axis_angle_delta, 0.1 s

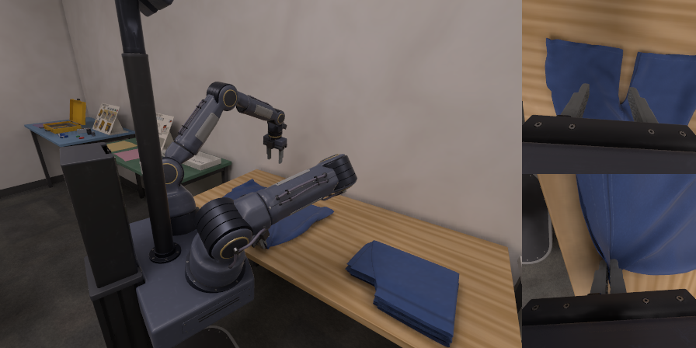R 329 -6 822, 39 10 -91, 88 23 41, 3. L 618 291 1032, 14 13 -98, 27 -96 -9, 58. Base. Camera -169 -654 1458, 55 74 -38, 81 -59 2

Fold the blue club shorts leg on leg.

right position: 0.0 0.0 0.0; rotation: -0.32 0.27 -0.91 0.2; gripper: 0.0
left position: 0.1 0.1 0.0; rotation: -0.85 -0.01 -0.53 0.1; gripper: 6.1
base: 0.0 0.0 0.0
